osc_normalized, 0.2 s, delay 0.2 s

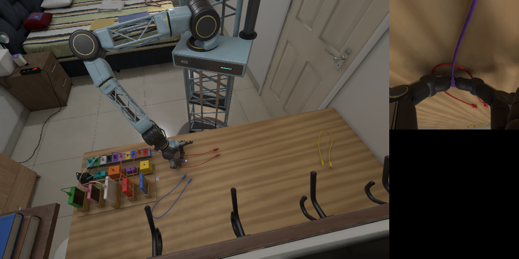R 464 -14 17, -9 42 -90, -100 -3 9, 5, tips 0 -17 158, 30 119 162, 0 11 160, -30 117 163. Camera 904 253 1016, -54 -21 -81, -31 95 -4

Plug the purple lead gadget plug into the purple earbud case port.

[0.002, -0.004, 0.019, 0.000, 0.000, 0.000, 1.00, 0.000, 0.006, -0.005, 0.000, -0.023, 0.014, 0.000, -0.007, -0.003, 0.000, -0.028, 0.018]
